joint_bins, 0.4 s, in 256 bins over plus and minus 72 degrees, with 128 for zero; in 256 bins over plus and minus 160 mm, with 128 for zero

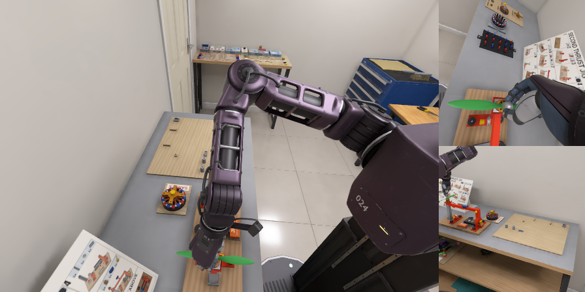R joints 108 26 -126 109 86 -45 41, 451 -37 1080, -26 -23 -94, 70 63 -34, 12, tips 12 27 104, 20 51 104, 5 53 106, -8 36 48, -18 35 43. Torso joints 825. Base. Camera 501 153 1614, -17 -73 -66, -98 19 4

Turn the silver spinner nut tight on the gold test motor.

126 126 132 132 115 108 197 0 128 128 128 128 128 128 128 128 128 128 128 128 128 128 128 128 128 128 128
